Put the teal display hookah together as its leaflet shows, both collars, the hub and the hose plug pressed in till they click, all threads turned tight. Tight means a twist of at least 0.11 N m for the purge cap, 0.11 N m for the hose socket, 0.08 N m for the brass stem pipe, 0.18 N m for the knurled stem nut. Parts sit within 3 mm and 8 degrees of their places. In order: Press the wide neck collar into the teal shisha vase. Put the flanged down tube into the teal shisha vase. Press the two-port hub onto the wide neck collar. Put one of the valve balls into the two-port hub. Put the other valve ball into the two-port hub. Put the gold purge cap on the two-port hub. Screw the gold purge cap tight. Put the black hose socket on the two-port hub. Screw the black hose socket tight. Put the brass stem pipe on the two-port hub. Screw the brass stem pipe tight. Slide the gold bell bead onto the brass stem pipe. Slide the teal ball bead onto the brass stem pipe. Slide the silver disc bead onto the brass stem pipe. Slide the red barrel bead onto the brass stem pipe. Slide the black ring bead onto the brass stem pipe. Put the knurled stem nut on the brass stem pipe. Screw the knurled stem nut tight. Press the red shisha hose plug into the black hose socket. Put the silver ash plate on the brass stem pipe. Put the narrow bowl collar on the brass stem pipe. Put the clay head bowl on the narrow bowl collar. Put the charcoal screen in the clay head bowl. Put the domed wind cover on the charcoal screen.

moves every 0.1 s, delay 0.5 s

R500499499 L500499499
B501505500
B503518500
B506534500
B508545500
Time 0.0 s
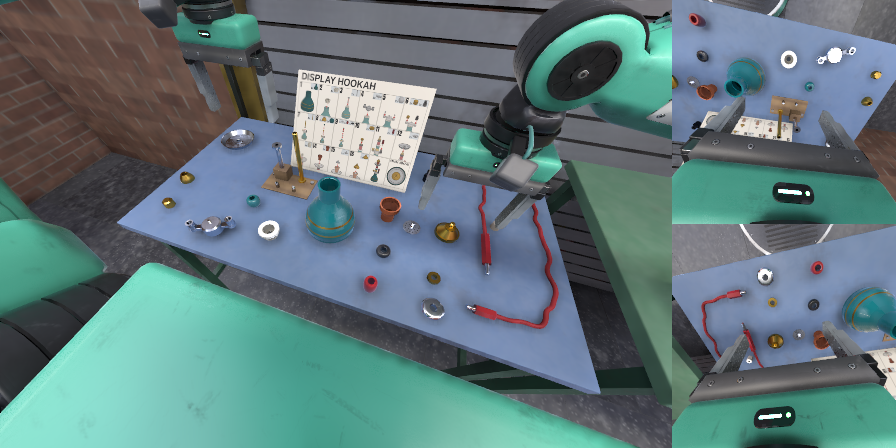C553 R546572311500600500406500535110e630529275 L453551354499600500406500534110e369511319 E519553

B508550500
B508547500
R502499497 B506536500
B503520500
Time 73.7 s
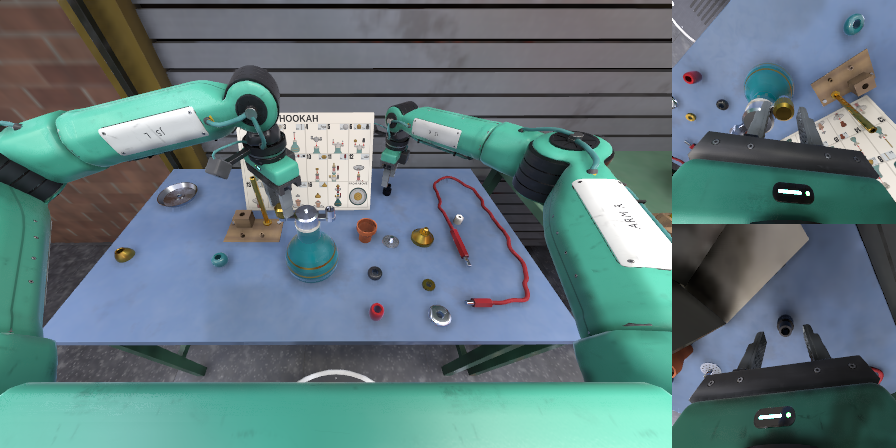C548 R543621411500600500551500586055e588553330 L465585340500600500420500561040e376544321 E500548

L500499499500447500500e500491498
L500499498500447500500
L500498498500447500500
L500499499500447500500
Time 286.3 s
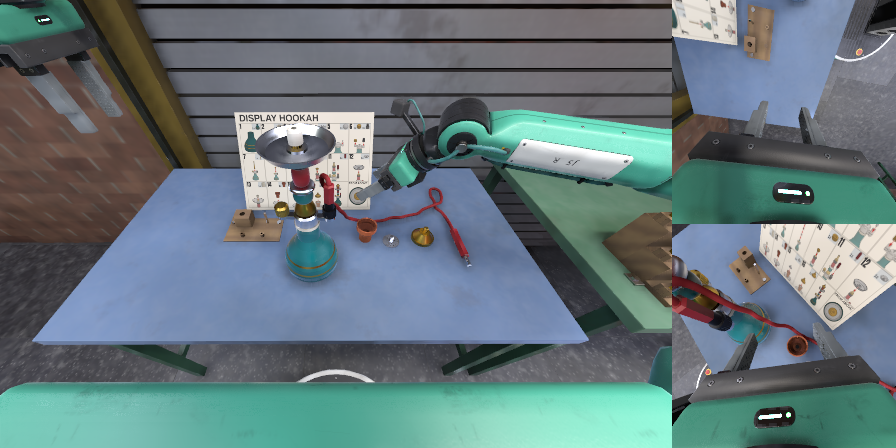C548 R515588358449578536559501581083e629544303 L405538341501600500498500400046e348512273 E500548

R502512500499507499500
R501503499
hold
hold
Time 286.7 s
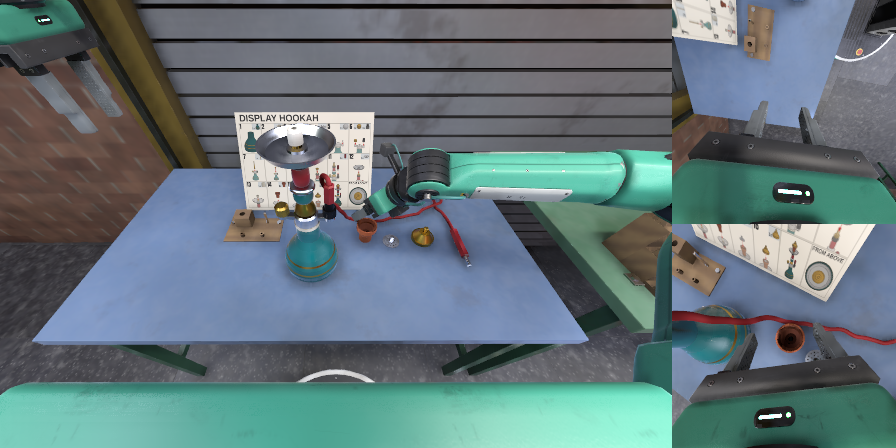C548 R517610360469584545583501556083e622550311 L405538341501600500498500400046e348512273 E500548

hold
hold
R500499499
hold
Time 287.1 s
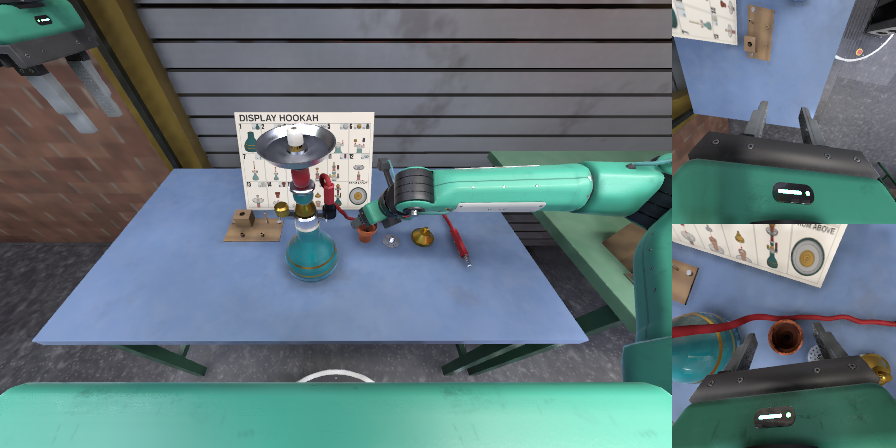C548 R518615360474585546588500548083e621552312 L405538341501600500498500400046e348512273 E500548

R500499500
R500499500
R500499499
hold
R500503499
R500511499e498503502
R500516500
R500516500
R500511499
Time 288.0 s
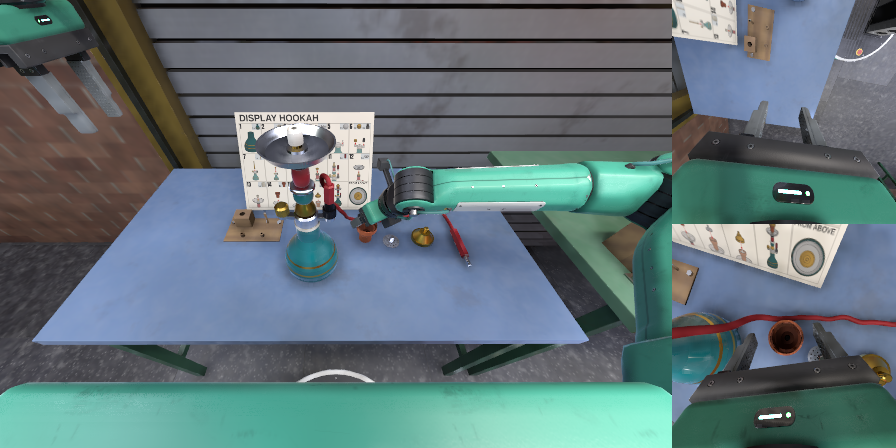C548 R518615360474585546587500548083e620552312 L405538341501600500498500400046e348512273 E500548

R501504499
hold
hold
R500499499500500499460
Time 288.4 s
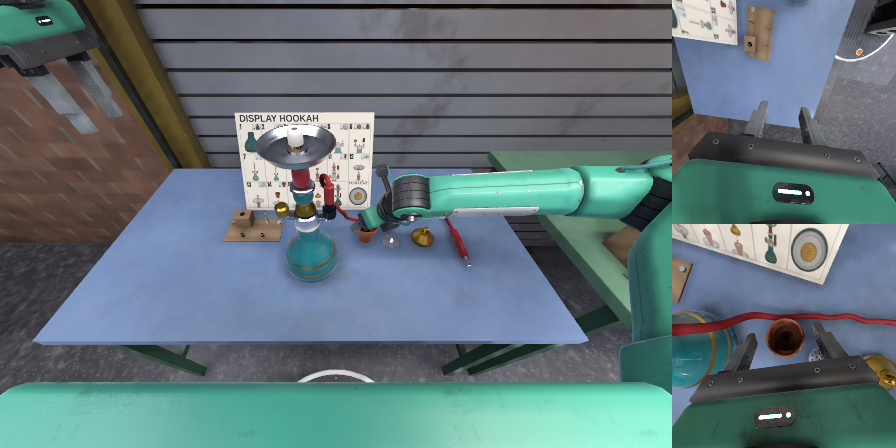C548 R518621361474585546587500548083e620554313 L405538341501600500498500400046e348512273 E500548

R500499499500500499460
R500499499500500500460
R500499499500500501490
R501492499500500500490
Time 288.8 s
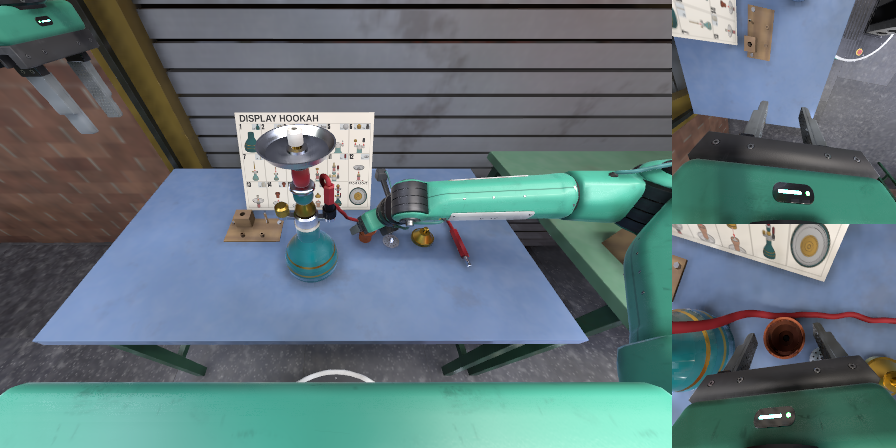C548 R518622361474585546587500548083e620555313 L405538341501600500498500400046e348512273 E500548

R501480499500500500490
R500466498
R501455494e504474495
R501448492e503470494
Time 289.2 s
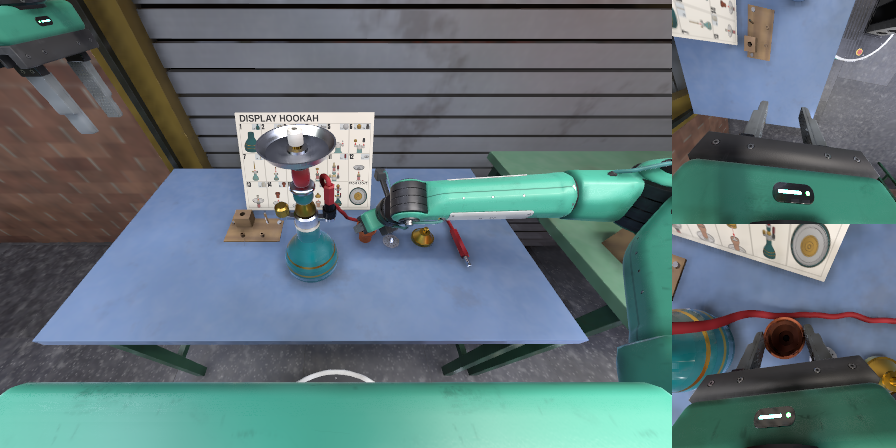C548 R518622360474585546587500548057e619555313 L405538341501600500498500400046e348512273 E500548

R501446492e504471493
R501446492e502473493
R501447492e501474493
R500447491e500475493
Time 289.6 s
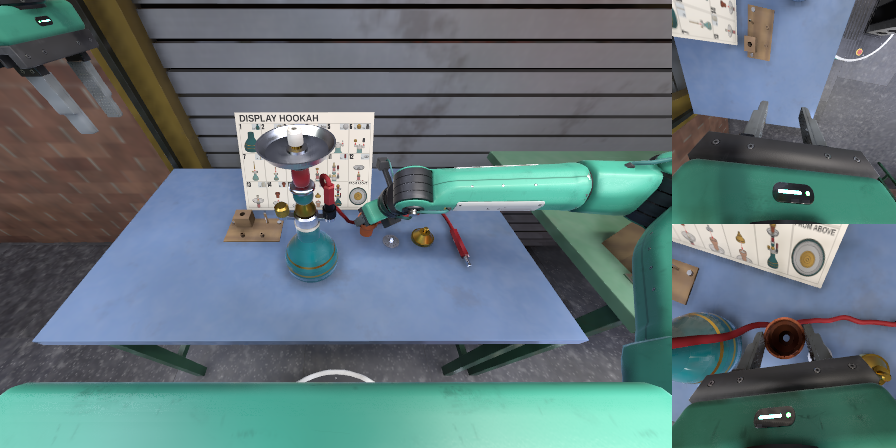C548 R518610360474585546588500548057e621548312 L405538341501600500498500400046e348512273 E500548

R500447492e500476493
R501447492e499475492
R501447492
R499447490
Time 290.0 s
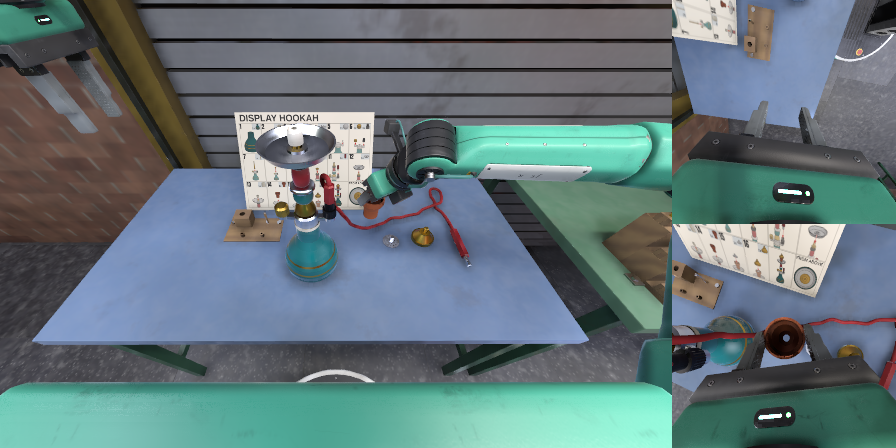C548 R518587357475585546588500548057e622536309 L405538341501600500498500400046e348512273 E500548

R496448489
R492448488500499500500
R488449487e485473498
R482453484e481471499
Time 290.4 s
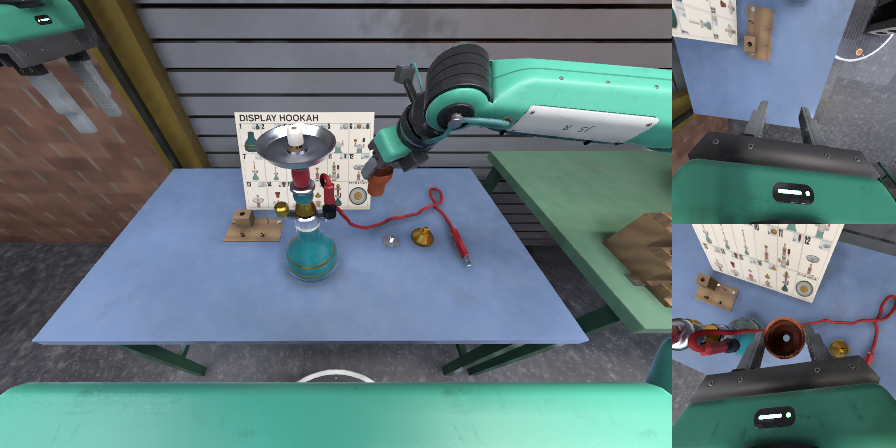C548 R518564354475585546588500548057e621525305 L405538341501600500498500400046e348512273 E500548

R476456481e476471501
R470463480e471473504
R465471479e467474505
R466481480
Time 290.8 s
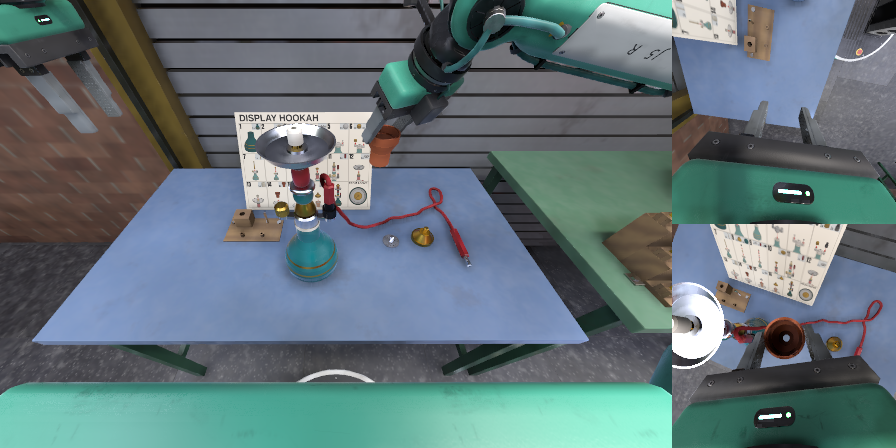C548 R515543349474585546587500549057e617515304 L405538341501600500498500400046e348512273 E500548

R474489484
R485495491
R495498496
R500499498
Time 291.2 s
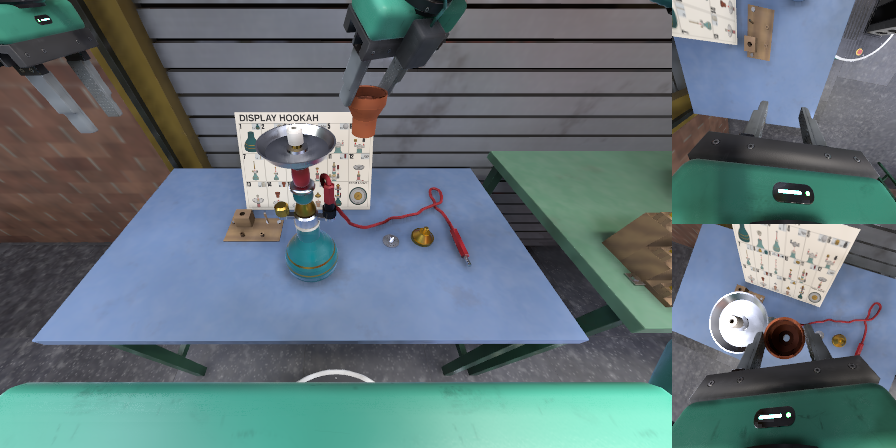C548 R502527342474585546587500549057e605502305 L405538341501600500498500400046e348512273 E500548

hold
hold
hold
R491499502
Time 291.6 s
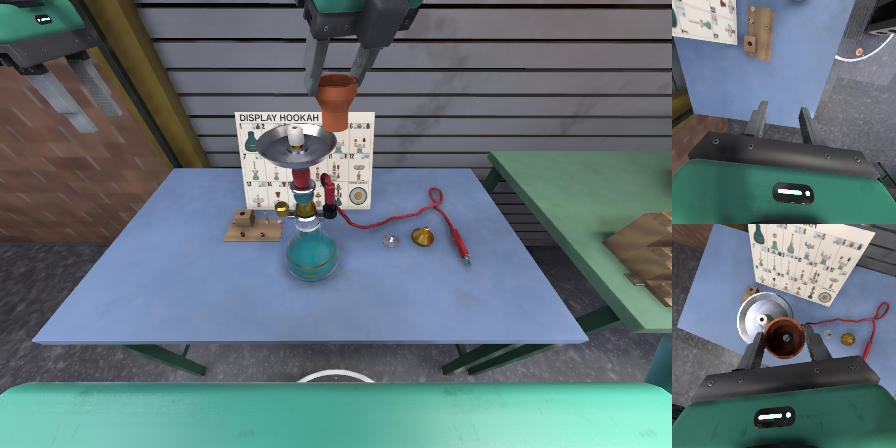C548 R494524338474585546587500549057e598498306 L405538341501600500498500400046e348512273 E500548

R481500504
R473501506
R471502507
R475501506500500501500
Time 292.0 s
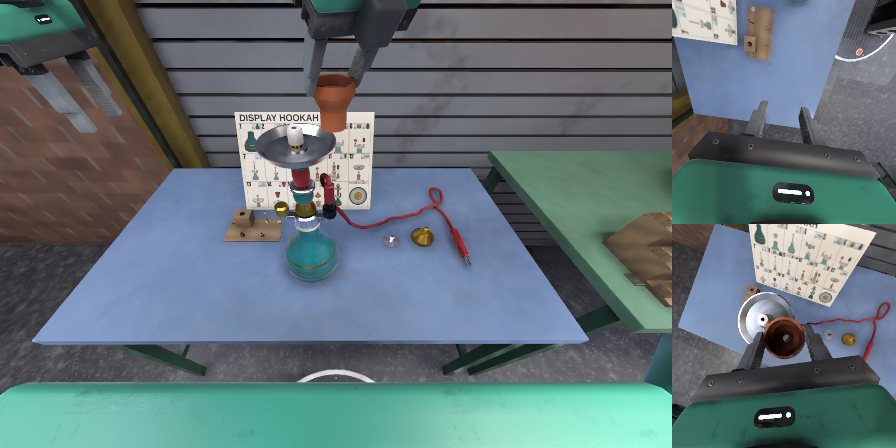C548 R494524338474585546587500549057e598498306 L405538341501600500498500400046e348512273 E500548

R482501504
R492503501
R499507499
R501510498
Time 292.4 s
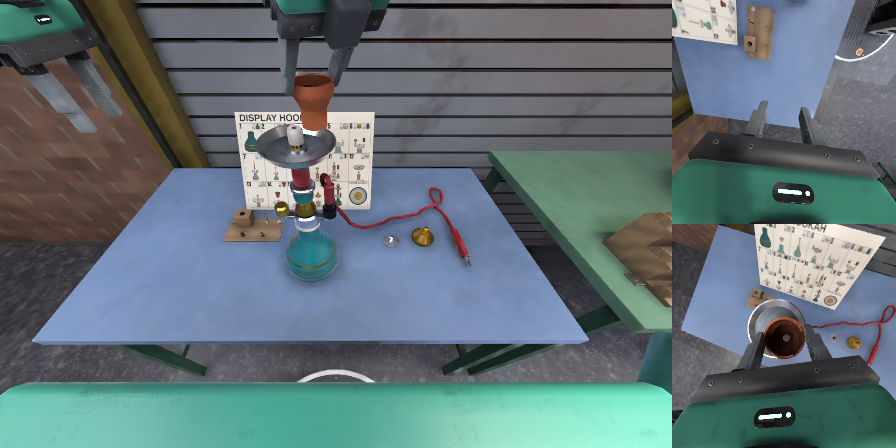C548 R484525341475585546587500549057e588496310 L405538341501600500498500400046e348512273 E500548

R501511499
R501511499
R501509499
hold
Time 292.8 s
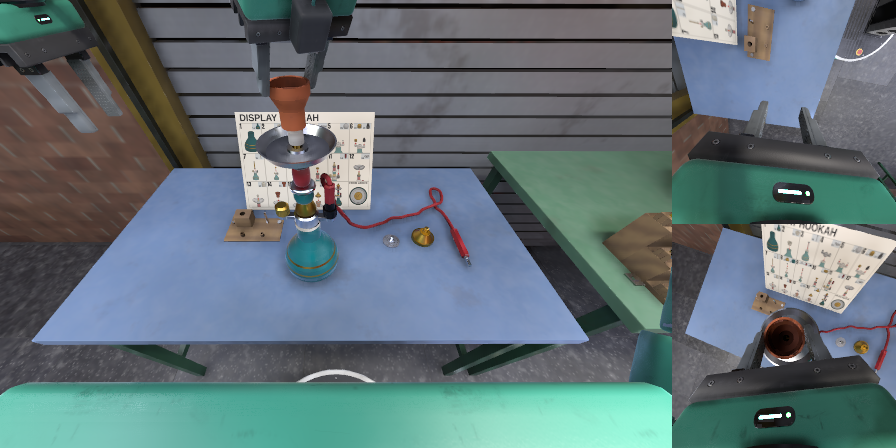C548 R479527342474585546587501549057e584497312 L405538341501600500498500400046e348512273 E500548

hold
R501501499
hold
R501499499
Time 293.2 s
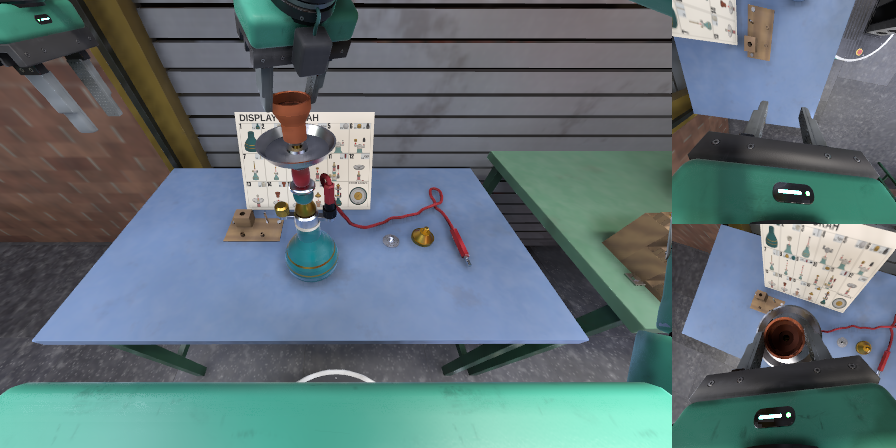C548 R478532342474585546587500549057e584498313 L405538341501600500498500400046e348512273 E500548

hold
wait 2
R501499499501500500517
hold
hold
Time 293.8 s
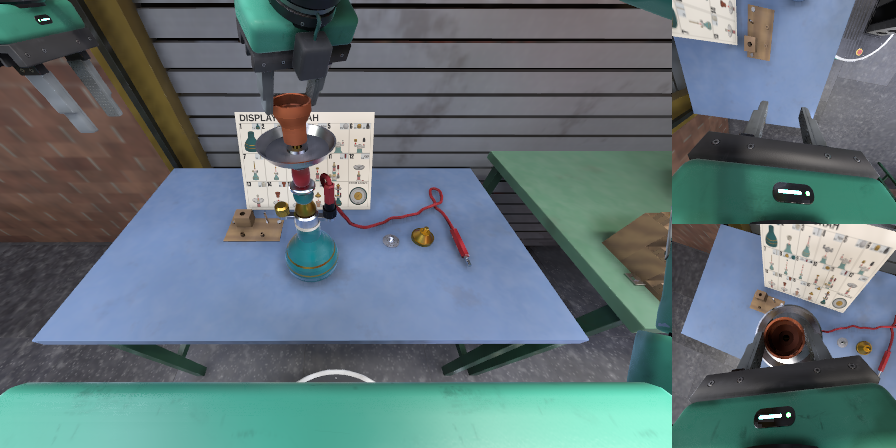C548 R478532342474585546587500549057e584498313 L405538341501600500498500400046e348512273 E500548

hold
R502499498
R506491495
R511482491499500500500
R524477495498500500500
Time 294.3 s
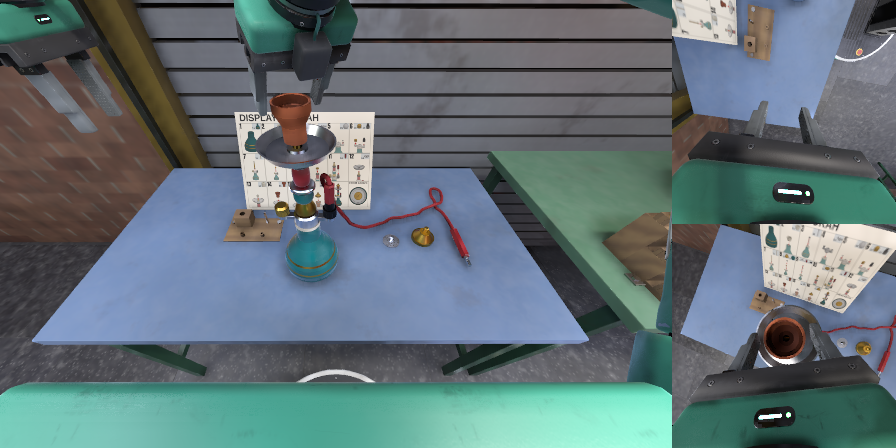C548 R478532342474584547587500549074e584498313 L405538341501600500498500400046e348512273 E500548

R539477505496500498500
R548484513495500497500
R550493516494500497500
R546510516494500496500
R541527513494500496460e528521498
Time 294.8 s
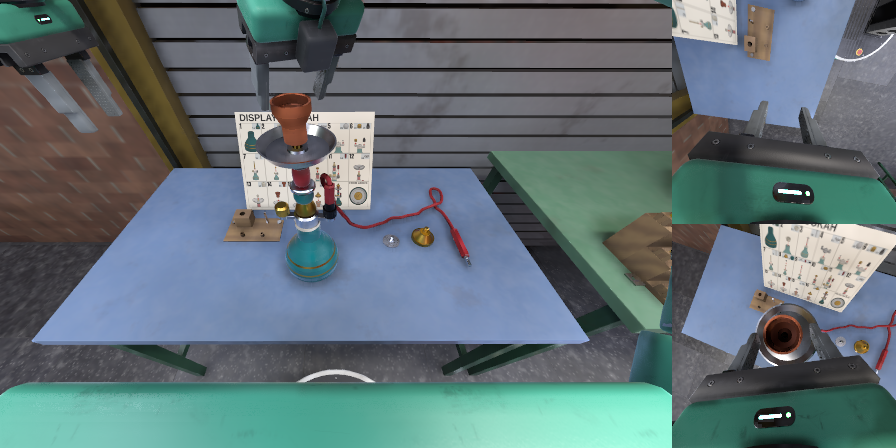C548 R481527340474585546587500549074e588497310 L405538341501600500498500400046e348512273 E500548

R533541509494500496500e524523500
R527546507493500496500e519524503
R522550506493500495500
R519552505494500496500
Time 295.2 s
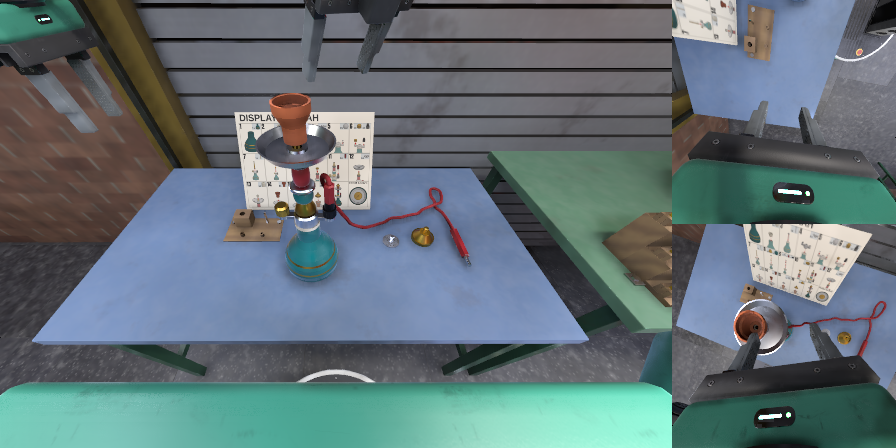C548 R501522345477589539587501548074e601503308 L405538341501600500498500400046e348512273 E500548

R516552503494500496500
R516552503494500497500
R515553503495500497500e509524504
R515553503495501497500e509523503
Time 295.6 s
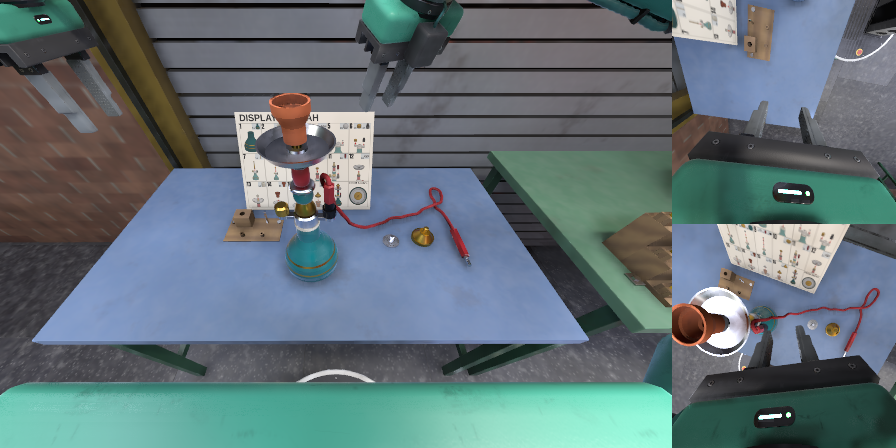C548 R514540349483594530587501549034e610513308 L405538341501600500498500400046e348512273 E500548

R515552503495500496500e506522504
R515552504495500497500
R515552503495500497500
R515553503495500497500
